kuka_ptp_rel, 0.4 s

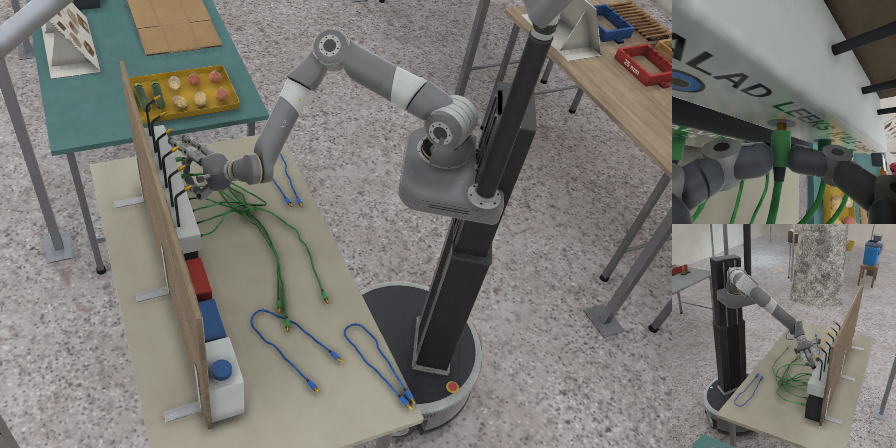R joints 24 75 47 101 46 -74 -5, 810 66 1008, 86 -19 -47, 32 -53 79, 8, tips 0 -19 157, 30 109 170, 0 12 160, -30 108 169. Torso joints 943. Base. Camera 231 1498 2454, 5 -68 -73, -98 -17 9

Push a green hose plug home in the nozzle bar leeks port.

PTP_REL {A1 -0.90, A2 0.27, A3 -0.01, A4 -1.47, A5 0.47, A6 0.65, A7 -0.76}
GRIP(0.0)
SET_index({index_x 0.0, index_y -5.9, index_z 3.3})
SET_ring({ring_x 0.0, ring_y -7.3, ring_z 4.6})
SET_base({forward -0.2, left 0.0, turn_left -0.05})
